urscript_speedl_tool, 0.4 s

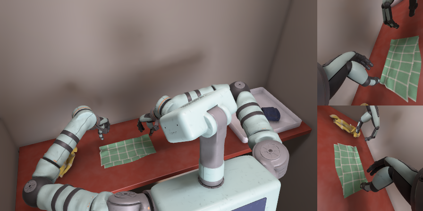R -62 816 818, 0 100 0, -82 0 57, 34, tips 13 16 105, 18 62 106, 3 63 105. L -244 815 804, 0 100 0, -25 0 -97, 34, tips 13 -16 105, 18 -63 105, 3 -63 106. Base. Camera 947, -1 63 77, 100 1 0

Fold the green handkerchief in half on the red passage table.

speedl(in_tool([0.059, -0.002, 0.049, 0.00, -0.01, 0.00]), a=5) # right
rq_move(148) # right
set_thumb([0.000, 0.000, 0.000]) # right
set_index([0.000, 0.000, 0.000]) # right
set_middle([0.000, 0.000, 0.000]) # right
speedl(in_tool([-0.003, 0.035, 0.056, 0.00, 0.00, -0.28]), a=5) # left
rq_move(182) # left
set_thumb([0.000, -0.016, 0.000]) # left
set_index([0.000, 0.013, 0.000]) # left
set_middle([0.000, 0.015, 0.000]) # left
set_base([0.000, 0.000, 0.000])
